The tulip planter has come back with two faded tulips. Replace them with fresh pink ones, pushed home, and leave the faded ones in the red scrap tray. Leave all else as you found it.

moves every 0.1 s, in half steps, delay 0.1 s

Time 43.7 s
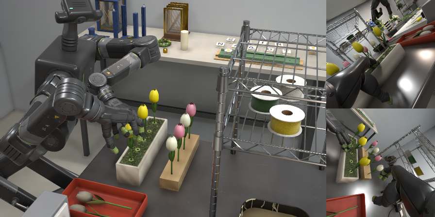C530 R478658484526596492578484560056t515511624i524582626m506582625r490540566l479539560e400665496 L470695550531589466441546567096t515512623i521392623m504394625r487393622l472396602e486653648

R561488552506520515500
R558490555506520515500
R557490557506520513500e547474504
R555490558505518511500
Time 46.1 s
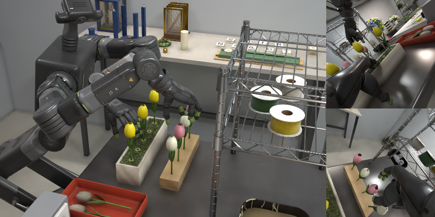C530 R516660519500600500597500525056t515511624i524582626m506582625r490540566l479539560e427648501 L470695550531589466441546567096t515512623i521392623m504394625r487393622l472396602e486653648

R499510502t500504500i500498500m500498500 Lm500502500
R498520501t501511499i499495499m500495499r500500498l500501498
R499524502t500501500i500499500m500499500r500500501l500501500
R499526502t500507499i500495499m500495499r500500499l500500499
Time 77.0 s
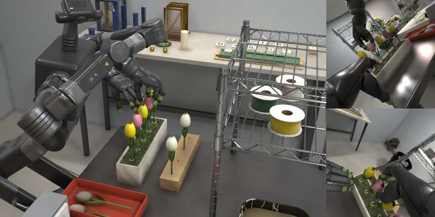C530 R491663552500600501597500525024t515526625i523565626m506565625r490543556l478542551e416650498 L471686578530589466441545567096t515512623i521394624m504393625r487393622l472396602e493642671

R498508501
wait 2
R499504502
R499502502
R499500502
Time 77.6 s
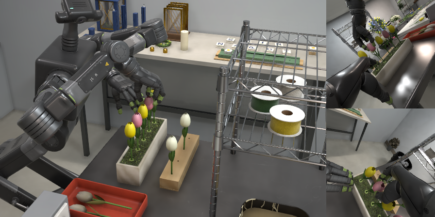C530 R491663552500600501597500525025t514526625i523566626m506565625r490543556l478542551e416650498 L471686578530589466441545567096t515512623i521394624m504393625r487393622l472396602e493642671

R497498503
R497496503
hold
R499494502
R497492503
hold
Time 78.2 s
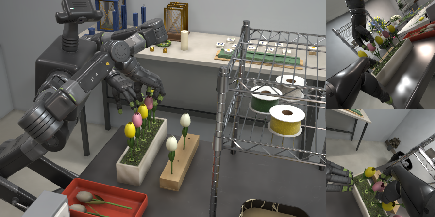C530 R491663552499600501597500525025t514526625i523566626m506565625r490543556l478542551e417650499 L471686578530589466441545567096t515512623i521394624m504393625r487393622l472396602e493642671

hold
R499494502
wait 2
R499492502
hold
R499492502
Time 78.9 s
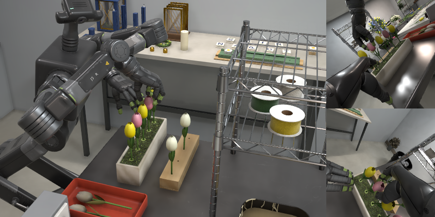C530 R491662552499600501597500525025t514526625i523566626m506565625r490543556l478542551e417650499 L471686578530589466441545567096t515512623i521394624m504393625r487393622l472396602e493642671

R499492502
hold
hold
hold
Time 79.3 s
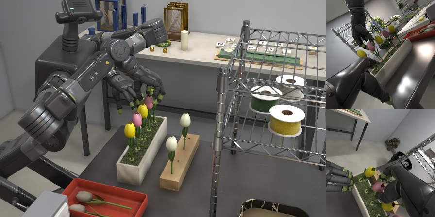C530 R491661552500600501597500525025t514526625i523566626m506565625r490543556l478542551e417649499 L471686578530589466441545567096t515512623i521394624m504393625r487393622l472396602e493642671

hold
R499500502
R499502502
R497504503
R497502503
R499500502
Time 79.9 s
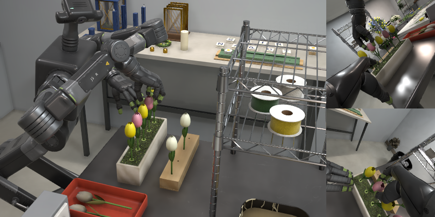C530 R491662552500600501597500525025t515526625i523566626m506565625r490543556l478542551e417650498 L471686578530589466441545567096t515512623i521394624m504393625r487393622l472396602e493642671

R499500502
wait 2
Rt501511498i499492498m500496499
Rt500499500i500499500m500499500
Ri500501500m500501500
Rt500499500i500502500m500502500
Rt500499500i500502500m500503500
Rt500498500i500503500m500503500
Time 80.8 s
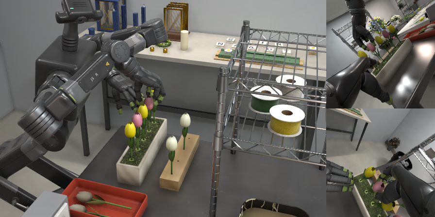C530 R491663552499600501597500525029t514523625i523567626m505567625r490543556l478542551e417650498 L471686578530589466441545567096t515512623i521394624m504393625r487393622l472396602e493642671

Rt500493500i500508500m500508500r500500503l501498502
Rt501490499i500512499m500512500r500499504l501497503
Rm501510500r500498507l500498505
hold
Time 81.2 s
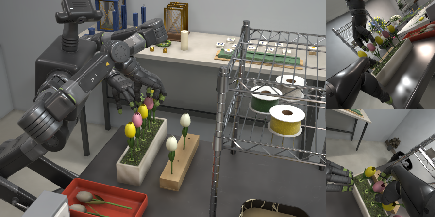C530 R491663552499600501597500525043t514517625i523576626m506575625r490542558l479540553e417650498 L471686578530589466441545567096t515512623i521394624m504393625r487393622l472396602e493642671

Rt500499500r500500503l500500503
Rr500500502
Rr500500502l501500502
hold
Rr500500502l501500502
hold
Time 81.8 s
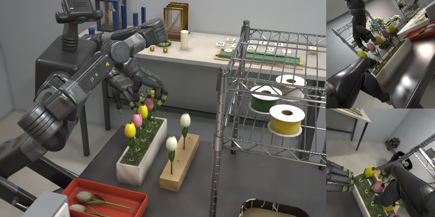C530 R491663552499600501597500525052t515513624i523581625m506581625r490541565l479539558e417650498 L471686578530589466441545567096t515512623i521394624m504393625r487393622l472396602e493642671

Rl500500501
R499494502t500494500i501505500m500506500 L500496506
R497484503t500489500i501511500m500511500 L499492513
R497472503t500484500i500515500m500515500 L499486521
R499464502t500484500i500513501m500517500 L501482529
